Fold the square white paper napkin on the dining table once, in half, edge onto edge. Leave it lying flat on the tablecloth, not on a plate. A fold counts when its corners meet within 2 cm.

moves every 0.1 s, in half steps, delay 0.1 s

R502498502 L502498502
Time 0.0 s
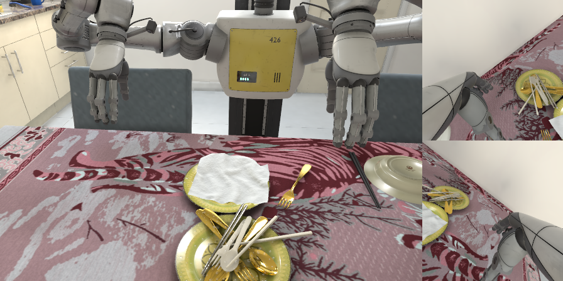C532 R446577413500600500489500401103t509490633i525612635m507613635r489613631e392553499 L555564367500600500511500599104t509510633i525388635m507387635r489387631e638533420

Li499500500m500502500
Li497500500m499521498r499511501
Li494500500m498547484r499545493
Li493500500m500557458r500562468
Lm502539455r501551444
Lm502515469r502522452
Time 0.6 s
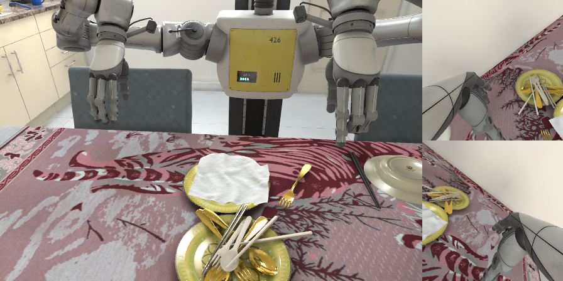C532 R446577413500600500489500401103t509490633i525612635m507613635r489613631e392553499 L555564367500600500511500599077t509510633i518388634m505446604r487446609e638533420

hold
Lm500501493r500499492
hold
Ri499500500m500498500 Lm500500497
Ri497500500m499479498r500489501
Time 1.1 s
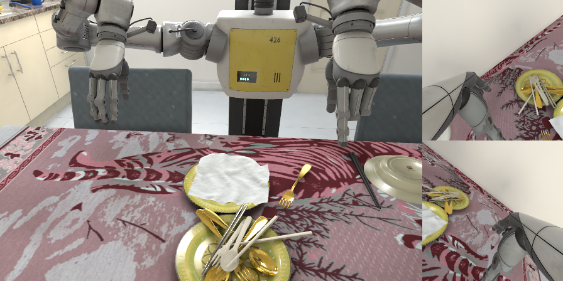C532 R446577413500600500489500401103t509490633i525612635m507613635r489613631e392553499 L555564367500600500511500599073t509510633i517389635m507453581r489456571e638533420

Ri494500500m498453484r499455493
Ri493500499m500443458r499438468
Rm501461455r500449443
Rm502485469r500478451
Rr501496479
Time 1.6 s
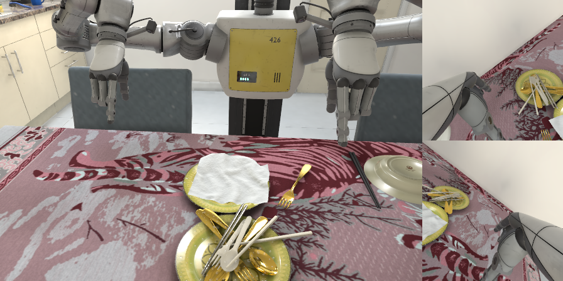C532 R446577413500600500489500401075t509490633i517612634m506550596r488547597e392553499 L555564367500600500511500599073t509510633i517389635m507453580r489456571e638533420

Rm500499493r501500494
Rr501501497
Rm500500497
hold
R504498501t500503501i499495502
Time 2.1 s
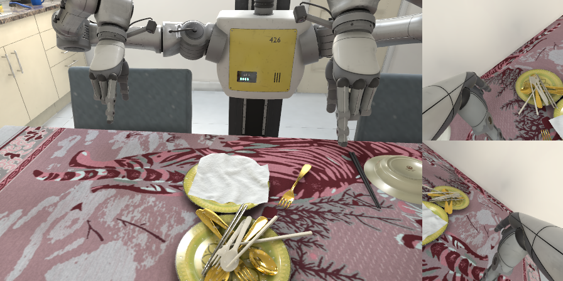C532 R446577413500600500489500401073t509490633i517612634m507547580r489544571e392553499 L555564367500600500511500599073t509510633i517389635m507453580r489456571e638533420

R536508499504504499500t501506501i500490502
R576520497512510496500t502509501i500487501
R600528493516514496500t502510500i500489500
R604528491516514498500t502509499i500491499
R604526493514514498500t502509500i500491500e554502389
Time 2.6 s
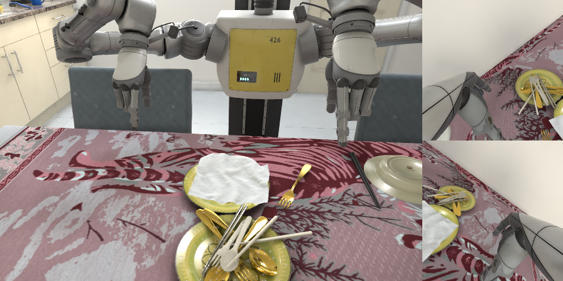C532 R464582411503599510480510402051t511503634i516595635m507547580r489544571e399558477 L555564366500600500511500599073t509510633i517389635m507453580r489456571e638533420

R604526495514514496500t502509500i500490500e558486400
R600528495514514496500t502510500i500490500e560474412
R598528494514512496500t502510500i500490500e561472420
R596528494513512494500t502510500i500490500e566472426
R592528494513512494500t501508500i500495500e568486429
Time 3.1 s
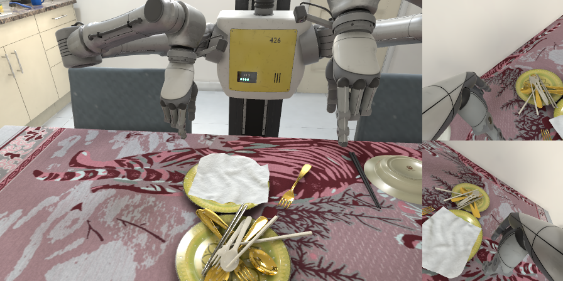C532 R488589410508598521470522407031t513517634i516581636m507547580r489544571e412553458 L555564367500600500511500599073t509510633i517389635m507453580r489456571e638533420

R586530495514512496500t501507500i500495500e566484438
R582532494512512496500t499497500i500498500e563492444
R576534495510510497500t500502500i501492499m500500499r500500499
R568538498509510495500t500501500i500498500m500501500r500499500
R554544498507508495500t501505500m500500501
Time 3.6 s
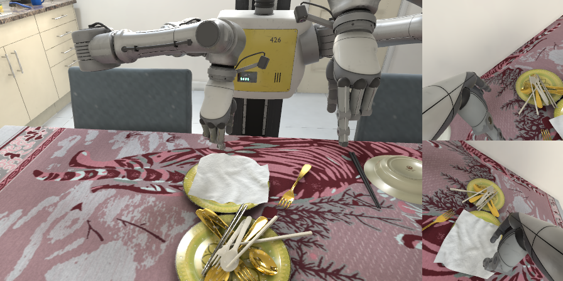C532 R511599408513594531461534414021t514522634i517572635m507547580r489544571e429550441 L555564367500600500511500599073t509510633i517389635m507453580r489456571e638533420

R538550498506506497500t500501500i499501500m500500501r500500501
R520554501t500504499i500496499m500500499r500501500
R508556501t500501500i499500500m500500499
R500540502m500500501
Rt500504500i500497500m499500500r500500499
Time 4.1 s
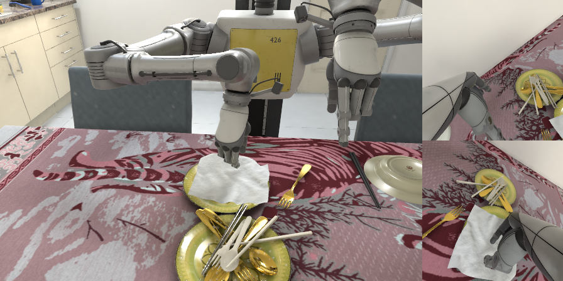C532 R518613408516593534459537417017t515526634i516573635m507547580r489544571e437560435 L555564367500600500511500599073t509510633i517389635m507453580r489456571e638533420

Rt500501500i500501500m500500501r500499500
Rt500501500
Rr500500501
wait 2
R499498504
hold
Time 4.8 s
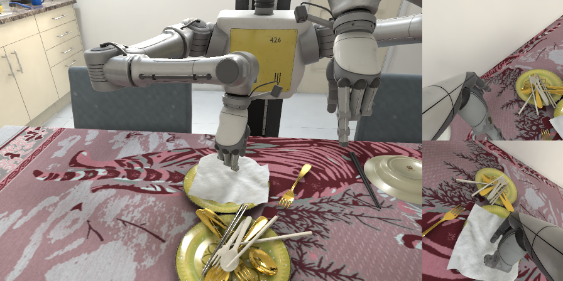C532 R518613408516593533459537417016t515528634i516574635m507547581r489544572e436560436 L555564367500600500511500599073t509510633i517389635m507453580r489456571e638533420

hold
hold
Rt500497500i500503500
R500504502
R500508502
R500510502
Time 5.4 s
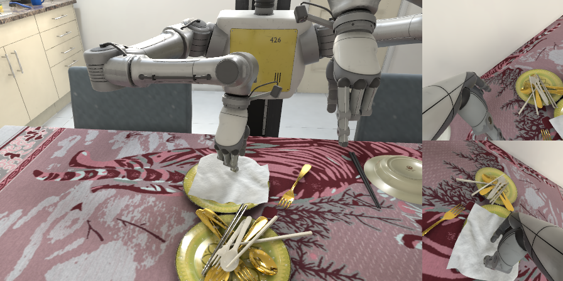C532 R518614408516593533459537417020t514525634i516576635m507547581r489544572e436560436 L555564367500600500511500599073t509510633i517389635m507453580r489456571e638533420

R500510500
R500510500
R498510502
R498510502
R500510502
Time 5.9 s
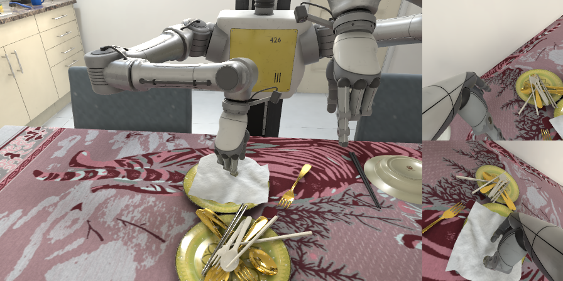C532 R518617408516593533459537417020t514525634i516577635m507547581r489544572e436562436 L555564367500600500511500599073t509510633i517389635m507453580r489456571e638533420

R500510502
R500510502
R500510502
R500510502
R500510502
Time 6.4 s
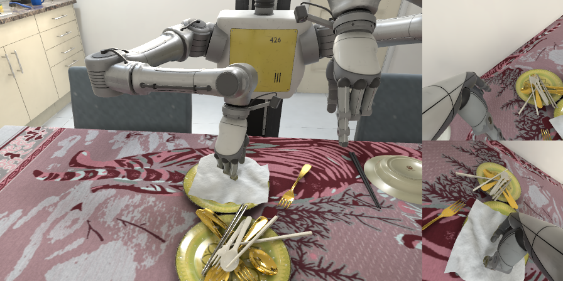C532 R518621408516593533459537417020t514525634i516577635m507547581r489544572e436564436 L555564367500600500511500599073t509510633i517389635m507453580r489456571e638533420

R500510502
R500510502
R500498502
hold
Ri500503500
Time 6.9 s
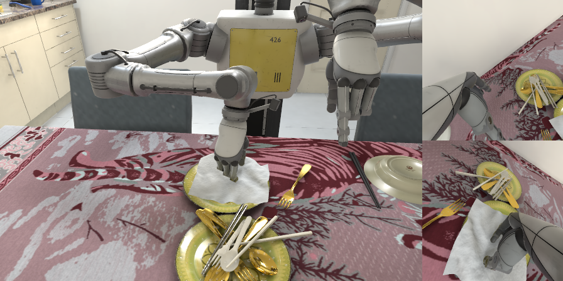C532 R518621408516593533459537417020t514525634i516576635m507547581r489544572e436564436 L555564367500600500511500599073t509510633i517389635m507453580r489456571e638533420

Ri500502500
hold
Ri499501501
Ri499501501
R500500502
R499502504
R489504508
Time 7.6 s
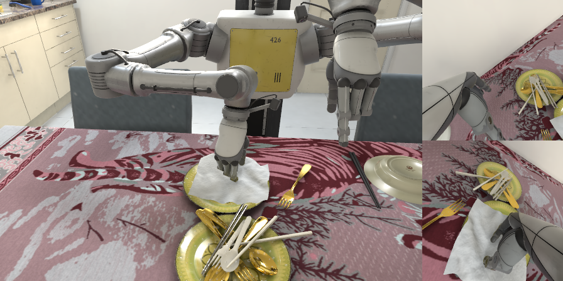C532 R518621408516593533459537417020t514525634i516576636m507547581r489544572e436564436 L555564367500600500511500599073t509510633i517389635m507453580r489456571e638533420

R479502511i499502500
R466502515
R456502519i499504500
R450502519
R448500520i499505500
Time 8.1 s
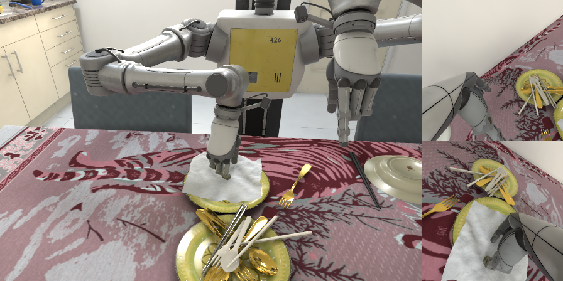C532 R510621411517593533459537417019t514525634i516575635m507547581r489544572e428564441 L555564367500600500511500599073t509510633i517389635m507453580r489456571e638533420

R454500519
R464498515i499505501
R477482509
R487464510
R480454529i500499500
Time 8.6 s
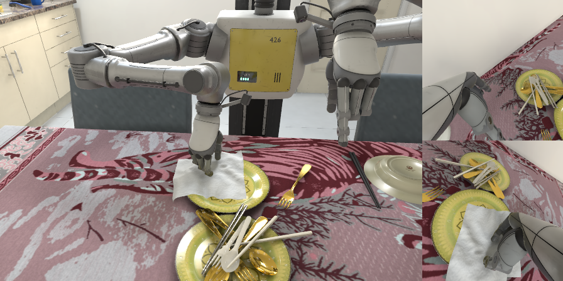C532 R501620414517593533459537417022t514525634i516579636m507547581r489544572e421562447 L555564367500600500511500599073t509510633i517389635m507453580r489456571e638533420

R463456554i501497499
R453468568
R455484565i500498500
R472494541
hold
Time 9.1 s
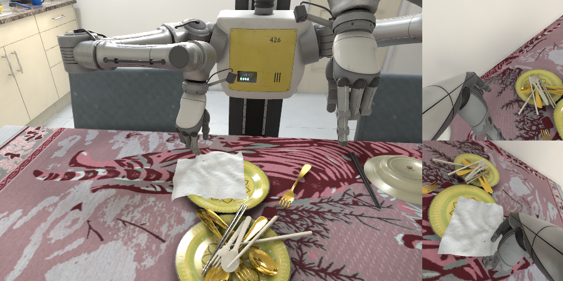C532 R492611427517593533459537417021t514525634i516577635m507547581r489544572e412555457 L555564367500600500511500599073t509510633i517389635m507453580r489456571e638533420

R500498502
hold
Lt501496501i500502501
R498502502 Lt501493501i499505501
R496506501 Lt501491500i499508500
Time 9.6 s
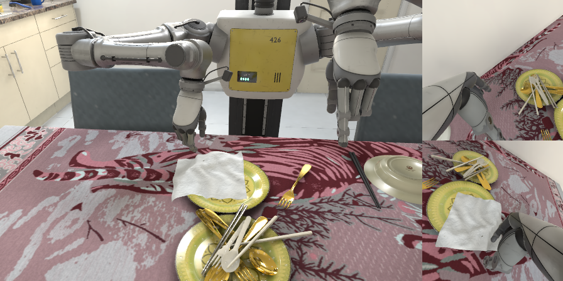C532 R491611428517593533459537417021t514525634i516577636m507547581r489544572e410555459 L555564367500600500511500599069t509507634i517391635m507453580r489456571e638533420

R494508501 Lt502490500i500510500
R494508503 Lt501490500i500510500
R494508503 Lt501490500i500510500
R494508503 Lt502490500i500510500
R494508501 Lt502490500i500510500
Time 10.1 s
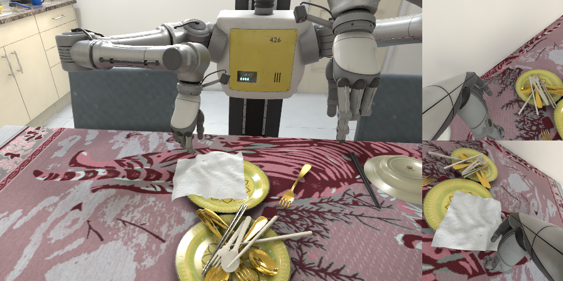C532 R489614428517593533459537417021t514525634i516577636m507547581r489544572e409556461 L555564367500600500511500599045t512491634i516407636m507453580r489456571e638533420

R494508501 Lt502490500i500510500
R494508501 Lt501491500i500510500
R494508503 Lt501492500i500505500
R494508503 Lt499502500
R494508503 Lt500499500i501507499m500500499r500500499
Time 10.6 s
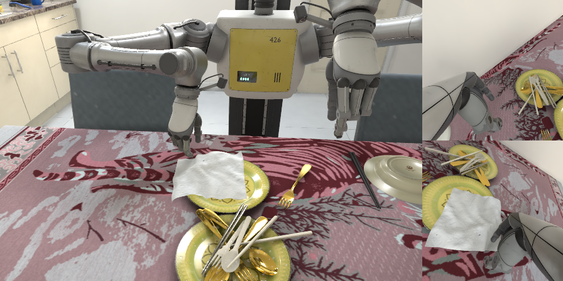C532 R488616428517593533459537417021t514525634i516577636m507547581r489544572e408557462 L555564367500600500511500599025t514478634i516421636m507453580r489456571e638533420

R496508503 Lt500501500i500503500m500499500r500501500
R500510502 Lt501496500m500500501
R500510502 Lt500496500i500503500m500500501
R500510502 Lt500499500i499500500
R500510502 Lt500499500i500500499
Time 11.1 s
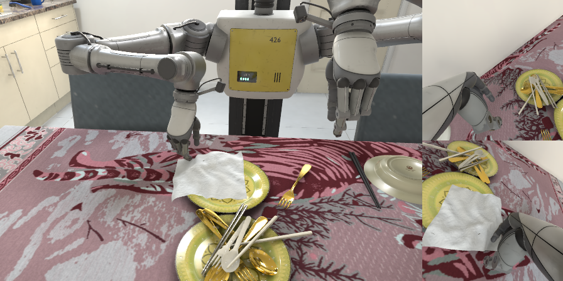C532 R487619428517593534459537417021t514525634i516577636m507547581r489544572e407559463 L555564367500600500511500599022t514477634i517424636m507453580r489457571e638533420

R502510502 Li500498500
R502510502
R500510502
R500510502
R500510502500500500500
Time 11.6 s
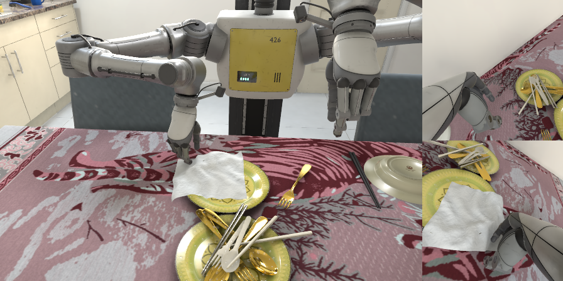C532 R487622429516593534459537417021t514525634i516577636m507547581r489544572e407561463 L555564367500600500511500599021t514476634i517423636m507453581r489457571e638533420

R500498502
hold
Ri500501500
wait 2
R502498502
L498500502
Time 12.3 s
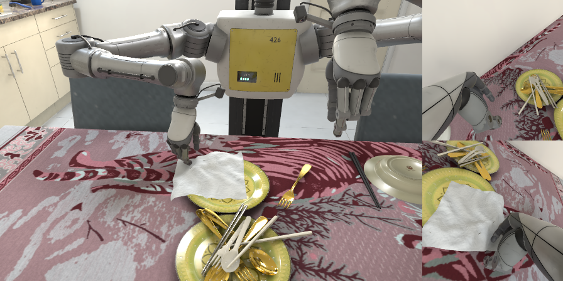C532 R487622429517593534459537417021t514525634i516577635m507547581r489544572e407561463 L555564367500600500511500599021t514476634i517423636m507453581r489457571e638533420

R500500500 L473508508500506502500
R496502501 L440520515503512506500
R483502496 L422526520503516506500
R470500490 L416528520503518506500
R451500485 L416528522503518508500
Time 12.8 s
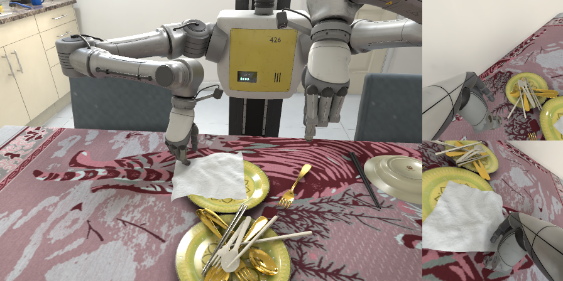C532 R484623428516593534459537417020t514525634i517575635m507547581r489544572e407561464 L542568370497600502520499598021t514476634i517423636m507453581r489457571e632535417

R434500479 L418528520503518508500
R419500474i499503500 L418528520501518508500
R408500469i499504501 L418528520501518508500
R402500468i499504501 L418528520503516508500
R402498466i499505501 L420528520503516508500
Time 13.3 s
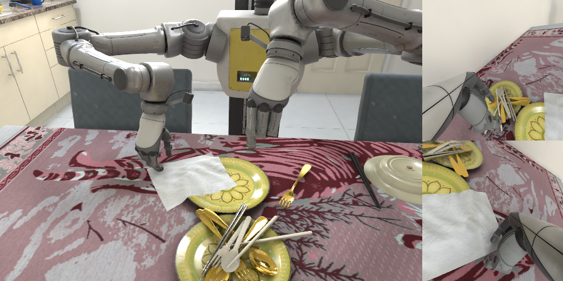C532 R464623421517593534459538417020t514525634i516575635m507547581r489544572e399557477 L519576375492600506536498593021t514476634i517423636m507453581r489457571e619541412

R402500466 L420528520503518508500
R402500466 L420528520501518510500
R408500469i499505501 L420528520501516510500
R419500474 L420528518503516508500
R436500479 L418528518503518508500
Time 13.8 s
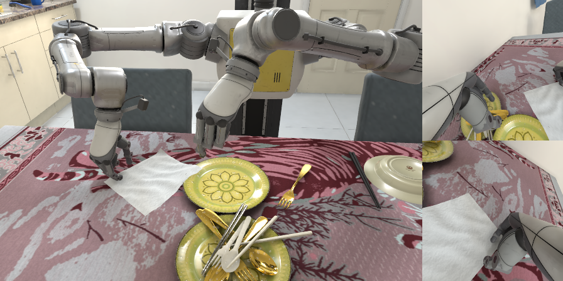C532 R437623411517593534459538417020t514525634i516575635m507547581r489544572e394555490 L495585380487598511552497586021t514476634i517423636m507453581r489457571e600549409

R453500485i499506500 L420528520501518508500
R475502492 L447518514501510506500
hold
Ri499506501 L502498502
hold
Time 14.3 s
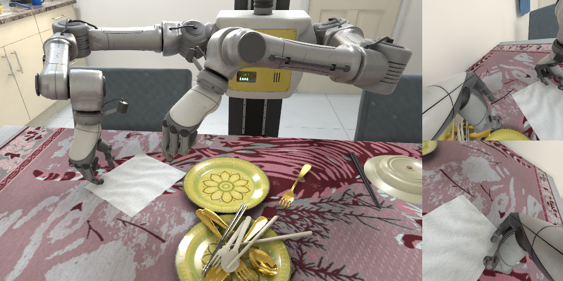C532 R430623409517593533459537417020t514525634i516576635m507547581r489544572e394554491 L483589383484598514559498581021t514476634i517423636m507453581r489457571e591553410

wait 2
Ri499506501
hold
L504496501
L504496501500502500500
L502498502
Ri499507501
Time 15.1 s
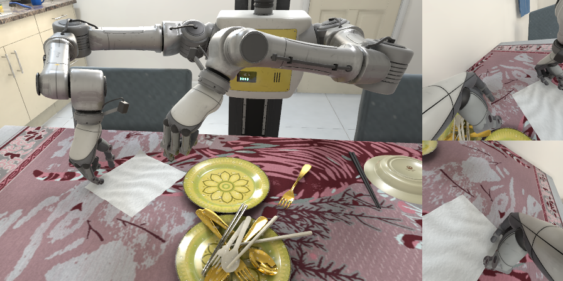C532 R430623409517593533459537417020t514525634i516576635m507547581r489544572e394554491 L483589383484598514559498581021t514476634i517423636m507453581r489457571e592553410

R504494501 L495504507
R504478501 L482518517
R504466501 L470532527
R507462505496502501500i500497499 L466540531e466528503
R510466511490504501500i501495499 L466542531
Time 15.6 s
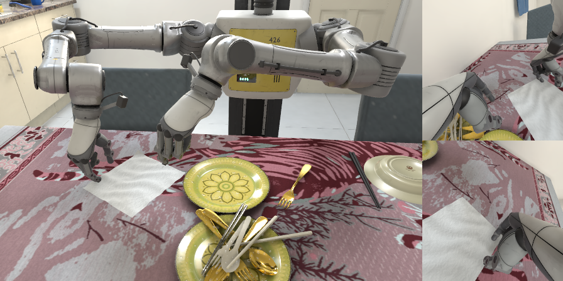C532 R430617409517593532458536417023t514525634i516582636m507547581r489544572e394552492 L477595387485598514559498581021t514476634i517423636m507453581r489457571e587556410

R513474520482508505500i501495499 L466548531498498502500
R516486528475512506500 L468550529
R519496534468514505500 L472554526500498500500
R519502536466514505500 L473552524500498500500
R522506537466516505500 L475552524
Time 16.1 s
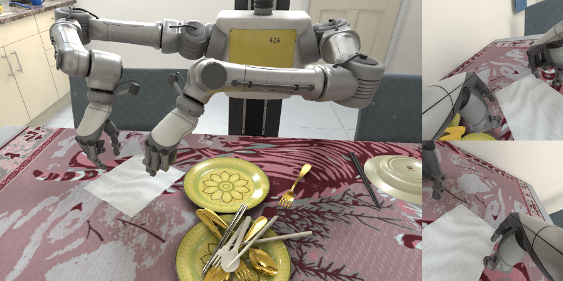C532 R434615415514599507448514416021t514525634i517577635m507547581r489544572e392546505 L469610394484598513558498582021t514476634i517423636m507453581r489457571e579562411

R519504532472514504500 L479542519498498502500
R513500516484508502500 L490522512
L499506504
hold
hold
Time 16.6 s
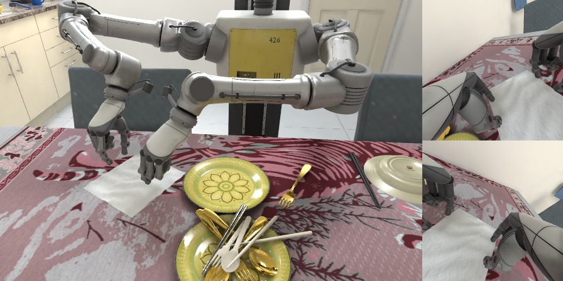C532 R436616418512599493442502418021t514525634i517577635m507547581r489544572e392544509 L465616397483598513557499582021t514476634i517423636m507453581r489457571e577565412

hold
hold
R503498504 L503496504
hold
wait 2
R500516498500496500500t500497500i500502500 L500516502500498500500t500502500i500497500
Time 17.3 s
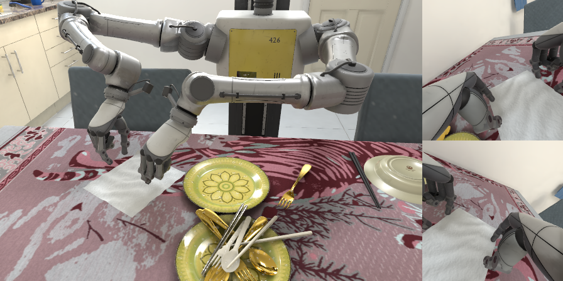C532 R436616418512599494443502418021t514525634i517577635m507547581r489544572e392544509 L465615397483598513557499582021t514476634i517423636m507453581r489457571e577565412

R495534497 L496534503500496500500
R496538499 L496538503t500502500
R500530500 L500530502500498500500
R502520502 L502520502
R502512502e501502492 L502514502
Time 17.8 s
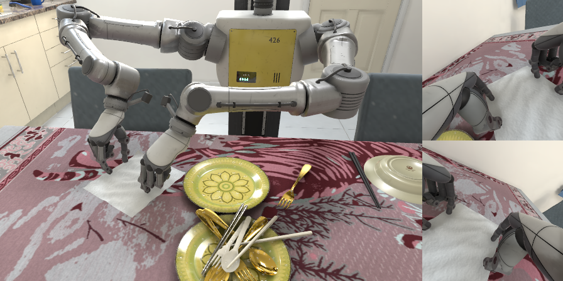C532 R435624417513599494444502417025t514522634i517579635m507547581r489544572e392547508 L465623397483598512555499583025t514478634i517420636m507453581r489457571e576569413

R503506504
R502500502
R502500502500498500500
Ri499500500
hold
